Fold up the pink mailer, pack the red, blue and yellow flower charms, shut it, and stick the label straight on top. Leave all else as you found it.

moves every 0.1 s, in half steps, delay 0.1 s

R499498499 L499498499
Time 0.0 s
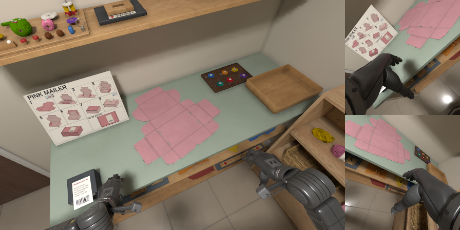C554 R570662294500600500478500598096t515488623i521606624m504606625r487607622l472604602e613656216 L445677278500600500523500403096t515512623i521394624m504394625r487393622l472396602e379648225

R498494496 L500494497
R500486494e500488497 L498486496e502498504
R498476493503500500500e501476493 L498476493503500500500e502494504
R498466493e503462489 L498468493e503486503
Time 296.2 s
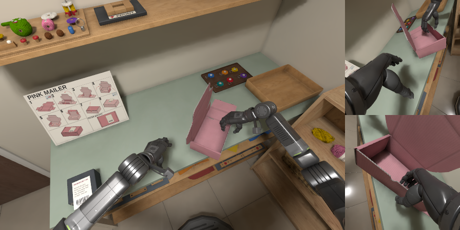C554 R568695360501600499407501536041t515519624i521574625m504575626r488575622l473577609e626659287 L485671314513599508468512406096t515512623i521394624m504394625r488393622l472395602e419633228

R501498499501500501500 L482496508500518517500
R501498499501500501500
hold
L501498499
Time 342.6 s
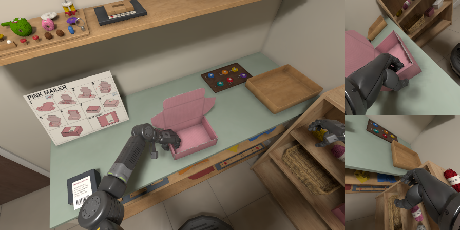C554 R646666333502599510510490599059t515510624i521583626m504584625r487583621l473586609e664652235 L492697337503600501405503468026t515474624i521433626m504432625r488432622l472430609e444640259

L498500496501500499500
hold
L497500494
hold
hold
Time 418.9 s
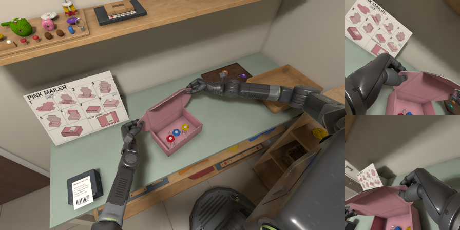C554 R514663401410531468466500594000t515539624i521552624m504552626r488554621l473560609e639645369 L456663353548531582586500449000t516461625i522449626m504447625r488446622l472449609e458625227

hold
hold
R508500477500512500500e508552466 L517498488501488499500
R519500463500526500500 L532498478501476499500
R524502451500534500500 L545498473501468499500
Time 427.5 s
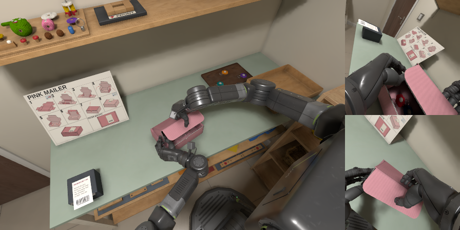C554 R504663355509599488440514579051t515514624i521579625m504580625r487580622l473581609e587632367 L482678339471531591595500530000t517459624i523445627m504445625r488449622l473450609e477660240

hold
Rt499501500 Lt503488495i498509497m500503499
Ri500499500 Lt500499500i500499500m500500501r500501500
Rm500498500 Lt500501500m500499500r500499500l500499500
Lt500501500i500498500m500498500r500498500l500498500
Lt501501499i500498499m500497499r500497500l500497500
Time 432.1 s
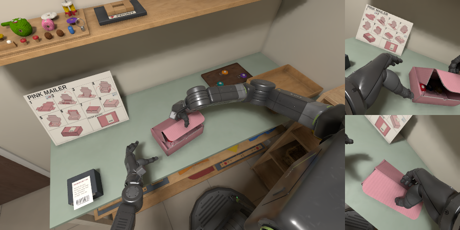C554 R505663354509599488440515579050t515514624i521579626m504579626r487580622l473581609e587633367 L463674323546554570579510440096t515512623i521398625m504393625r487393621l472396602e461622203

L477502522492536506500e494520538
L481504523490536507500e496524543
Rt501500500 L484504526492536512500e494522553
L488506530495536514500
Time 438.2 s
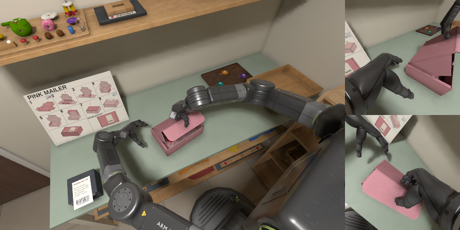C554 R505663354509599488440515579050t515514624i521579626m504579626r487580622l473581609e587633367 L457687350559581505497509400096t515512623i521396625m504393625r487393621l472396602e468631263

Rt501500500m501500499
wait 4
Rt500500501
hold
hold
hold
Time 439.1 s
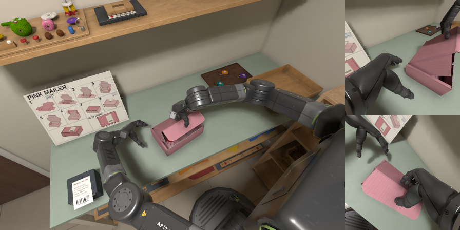C554 R505663354509599488440515579050t515514625i521579626m505579625r487580622l473581609e587633367 L457687350559581505497509400096t515512623i521396625m504393625r487393621l472396602e468631263

hold
hold
Rt500501500
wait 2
Rt500500499
L507498501
Rt500500499 L529508516
L556520531
R503500500503500503500 L569528538500502500500e516514515
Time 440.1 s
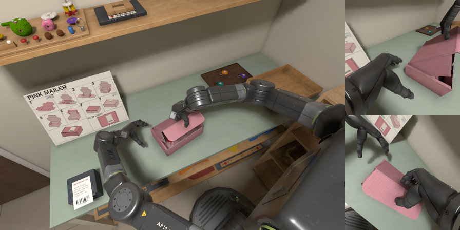C554 R505663354509599488440515579050t515514624i521579626m505579625r487580622l473581609e587633367 L458687351559581505497509400096t515512623i521396625m504393625r487393621l472396602e468632263

R504500498506502505500 L562526531e513512515
R508506494516504512500 L546516516e506510503
R512514490525504518500t500501501 L530510501e500508492
R515522487530504520500 L517504494e495504487
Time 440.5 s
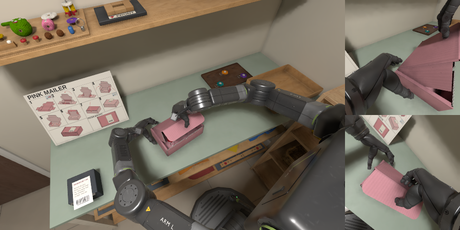C554 R505664354505600493441509580050t515514624i521579626m505579625r487580622l473581609e588634367 L470693358559580504496508400096t515512623i521396625m504393625r487393621l472396602e471635265

R517524485532506522500 L514504494e497504492
R514524485530504523500 L510502495e498504496
R511520488530502523500 Le501502499
R510516490532502522500
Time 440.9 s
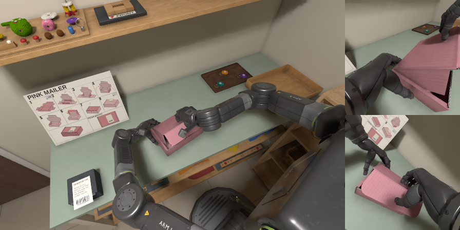C554 R507669352488598516444480580050t515514625i521579626m505579625r487580622l473581609e592639367 L473694357559581505496509400096t515512623i521394624m504393625r487393621l472396602e470635263

R510516490532502522500
R510514490532500522500
R508516491532500522500
R503514497526500519500e500510494
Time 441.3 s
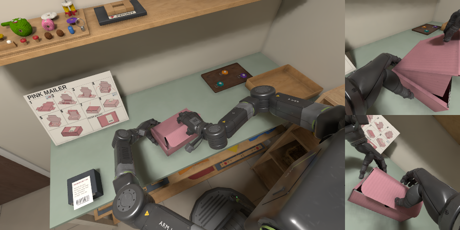C554 R508671351476591534448458575050t515514625i521579626m505579625r487580622l473581609e593642366 L473694357559580505496509400096t515512623i521394624m504393625r487393621l472396602e470635263

R497512506517500514500
R489510520506500505500 Li501500500
R482508530499500499500
R478504537496502496500t502502500
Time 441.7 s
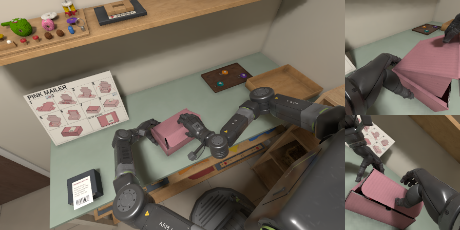C554 R507673352468583545452445569051t514513625i521579626m505579625r487580622l473581609e593644365 L473694357559580505496509400096t515512623i521394624m504393625r487393621l472396602e470635263

R477502536496502496500
R484500526496500499500
Rt504506500 Li502501500
R499498504
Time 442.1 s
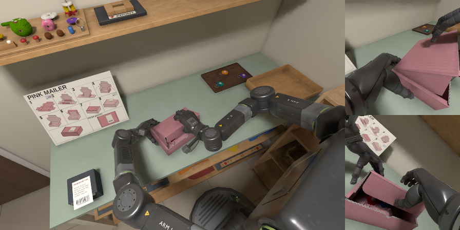C554 R503674358471586542451449571054t513511624i521579626m505579625r487580622l473581609e594642366 L472694357559580505497509400096t515512623i520393624m504393625r487393621l472396602e470635263

Rt505507500
Rt505508500
Rt505508499 Li503501500
hold
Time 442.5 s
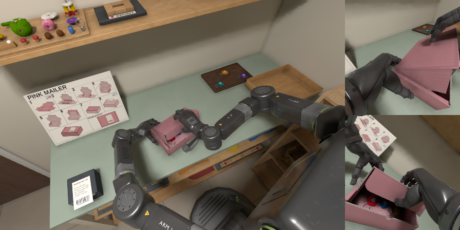C554 R503674358471586542451449571051t515514624i521579626m505579625r487580622l473581609e594642366 L473694357559580505497509400096t515512623i521395624m504393625r487393621l472396602e470635263

hold
Rt502503500
L506498497
Rt501502501
hold
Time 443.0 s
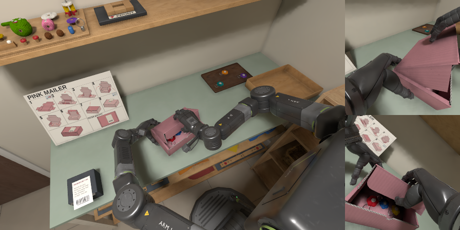C554 R503674358471586542451449571048t516516624i521579626m505579625r487580622l473581609e594642366 L473694357559580505497509400096t515512623i521395625m504393625r487393621l472396602e469635263

Rt501501501
Rt501501500
Li501498499
Rt501501500
Rt500501500
hold
hold
Rt500501500 Li501497498
Li501496498
Li501496498
Rt500501500 Li501495497
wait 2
Rt501500500
hold
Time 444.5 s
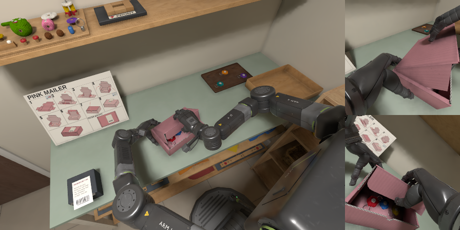C554 R502674358471586542451449571050t515515624i521579626m505579625r487580622l473581609e594642366 L473694356559580505496509400096t515512623i521393624m504393625r487393621l472396602e469635262

Li501496497
hold
hold
Rt500502500
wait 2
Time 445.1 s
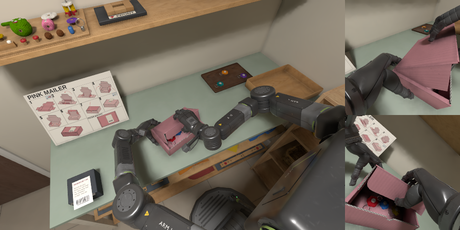C554 R502674358471586542451449571051t515514624i521579626m505579625r487580622l473581609e594642366 L473694357559580505496509400096t515512623i521393624m504393625r487393621l472396602e470635263

hold
hold
Li501496497
Rt501502500
hold
Rt501503500
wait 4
Li500497498
hold
Rt502502500
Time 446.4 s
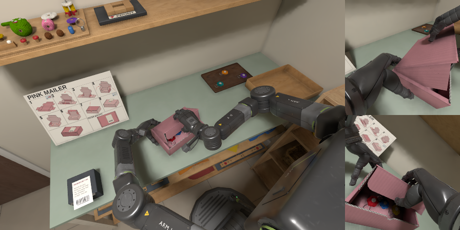C554 R502674358471586542451449571050t515514624i521579626m505579625r487580622l473581609e594642366 L473694357559581505496509400096t515512623i521392623m504393625r487393621l472396602e470635263

Li501497498
Li501497498
Li501498498
hold
hold
hold
hold
hold
hold
Li502498498
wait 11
Li500498498
hold
Li500498499
Li501498499
hold
hold
hold
hold
hold
Rt501501500
hold
hold
hold
hold
hold
hold
Li502498499
hold
hold
hold
hold
hold
Li501498499
Rt502502500
hold
hold
Li500498499
hold
hold
hold
hold
hold
hold
Rt501501500
hold
hold
Li501498499
hold
hold
hold
hold
hold
hold
Li502498499
hold
hold
Rt501502501
hold
hold
Rt501502500
hold
Li501498498
hold
Rt501502499
hold
Li500498498
hold
hold
hold
hold
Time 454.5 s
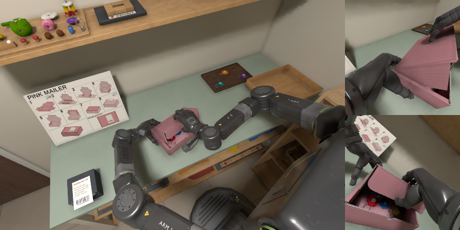C554 R502674358471586542451449571050t515515624i521579626m505579625r487580622l473581609e594642366 L473694357559580505496509400096t515512623i521392623m504393625r487393621l472396602e470635263

hold
R506508503491496492500
R507516504480492484500e515486514
R509522505474490481500m499500501e516484515
R507524504474492481500t499502501
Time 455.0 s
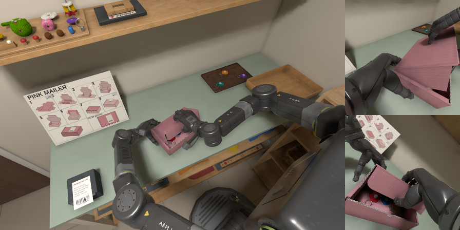C554 R503676358475591533445459573052t517514624i521580626m504580625r487580622l473581609e595641367 L473694357559581505496509400096t515512623i521392623m504393625r487393621l472396602e470635263

R507526501474494481500m499498501
R506524500475498482500t499506500m500499500r500495500l500496500
R503518500484500488500t500511499i500497500m501498500
R503512500t500511499 Li502498498
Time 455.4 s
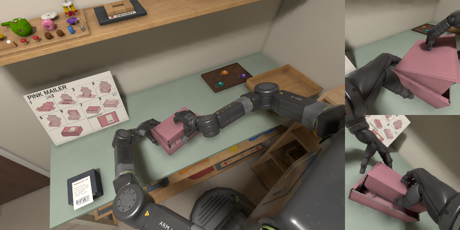C554 R504680358485597517439477576054t516511625i521579626m504581625r487578622l473579609e596640368 L473694357559581505496509400096t515512623i521392623m504393625r487393621l472396602e470635263

Rm500498500
hold
Rt500509499
hold
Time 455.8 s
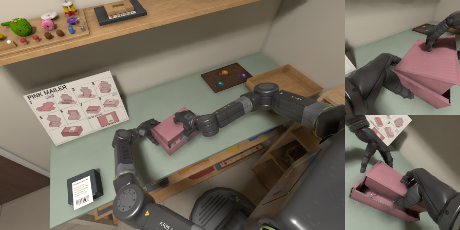C554 R504681358486598517439478576053t515513625i521579626m504581625r487576622l473578609e596640368 L473694357559581505496508400096t515512623i521392623m504393625r487393621l472396602e470635263

Rr501498499
hold
hold
Rr500499500
hold
Rt500508499
hold
Rt500507499 Li501498498
hold
hold
hold
hold
hold
Li500498498
hold
hold
hold
hold
hold
Li501498498
hold
Li502498498
hold
hold
hold
hold
hold
hold
hold
hold
hold
hold
hold
hold
Li501497498
Li501497498
Li501497498
hold
Li501498498
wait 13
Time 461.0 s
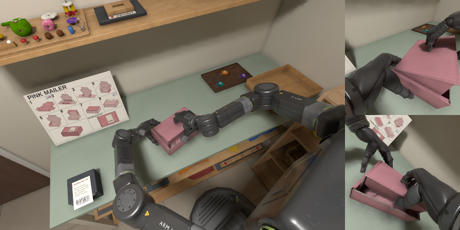C554 R504681358486598517439478576053t515513624i521579626m504581625r488576621l473578609e596640368 L473694357559581505496509400096t515512623i521392623m504393625r487393621l472396602e470635263

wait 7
R503506497493500493500t500505500i500501500m500501501r500502501l499502500
R503506491488498489500t500493502i500512502m500510502r500512502l499509499
R504504490484498488500t500481500i500523500m500517501r500520502l499520496
R504504490484498488500t500479498i501523498m501517500r500521500l500522494
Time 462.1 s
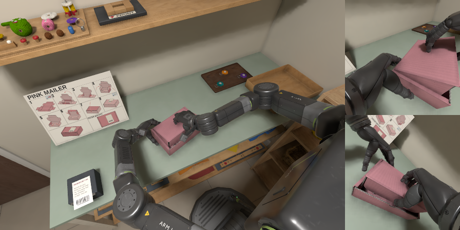C554 R505681357490599513438484577066t515506626i521587627m503588626r488583623l472584609e596639368 L473694357559581505496508400096t515512623i521392623m504393625r487393621l472396602e470635263

R504500493488500492500t500483496i501515496m501518498r500517498 Li500498499
R504496493t500492498i500506498m501515498r500512498 Li499499499
R505496494497500497500i500502499m500507499l500502499 Li499500500
R507498493m500499500l500502499
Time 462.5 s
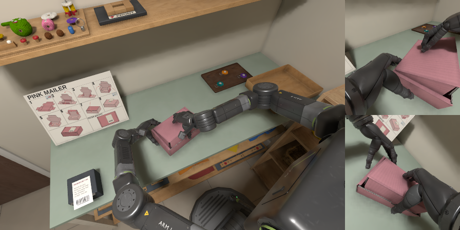C554 R505682355495600506437492577096t515487623i521605625m504610624r488605622l472602603e595639368 L473694357559581504496509400096t515512623i521395624m504393625r487393621l472396602e469635262

R505498494499500499500i500501500
R504500496499500499500m500497501
R504500496497500497500
R506498497
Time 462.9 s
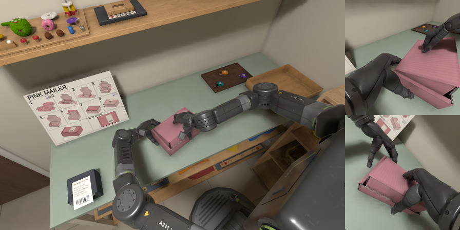C554 R506682354496600505437494577096t515488623i521606624m504607625r488607622l472604602e595639368 L473694357559581504496509400096t515512623i521395624m504393625r487393621l472396602e469635262

R507498496496500499500
R507500496e500494503
R505502494497500497500
R505502494m499497501
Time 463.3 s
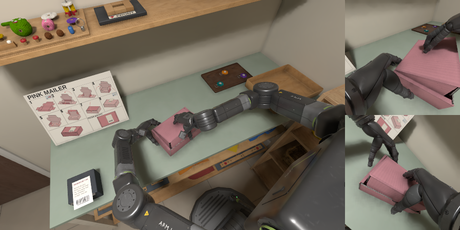C554 R507682354497600503437496578096t515488623i521606624m504608625r488607622l472604602e595639368 L473694357559581504496509400096t515512623i521395624m504393625r487393621l472396602e469635262

R505504494497500497500
R505504494m499496501
R508506494496500496500i500498501m500495501
R508506494m500494501
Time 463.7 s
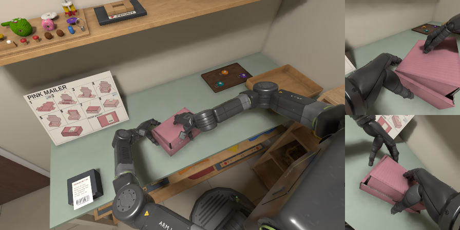C554 R507682353498600502437497578096t515488623i521607624m504610625r488607622l472604602e594638368 L473694357559581504496509400096t515512623i521395624m504393625r487393621l472396602e469635262

R510510493496500496500m500493501
R508514491m500493501
R510520490
R508524491
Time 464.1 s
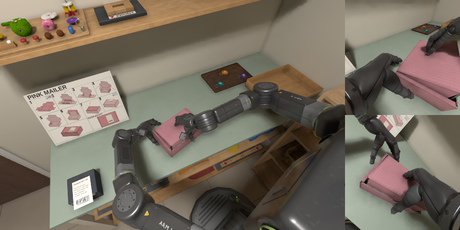C554 R508683352499600501437499578096t515488623i521605624m504607625r488607622l472604602e595639368 L473694357559581504496509400096t515512623i521395624m504393625r487393621l472396602e469635263

R507524493m501494502
R506522497i500501500
R504516498
Rm500494502
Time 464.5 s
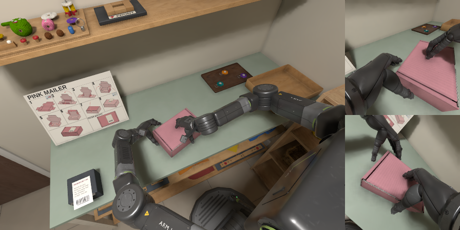C554 R509687351499600501437499578096t515488623i521605624m504607625r488607622l472604602e595641368 L473694357559581504496509400096t515512623i521395624m504393625r487393621l472396602e469635263

hold
Rm500494501
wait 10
R506484497m501494501 L476478485500496500500
R506462497 L448458473500492500500
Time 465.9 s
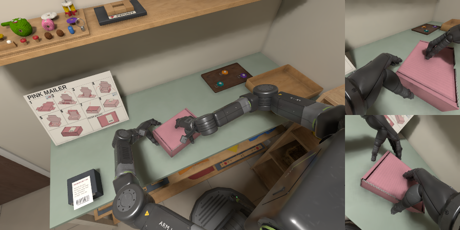C554 R508687351499600502437498578096t515488623i521606624m504606625r488607622l472604602e595641367 L473694357559581504496509400096t515512623i521395624m504393625r487393621l472396602e470635263

R501444499m500499501 L431446465500488500500
R501446499m500504500e493472510 L441452466501488499500
R501464499m499505499 L463468478
R503484500
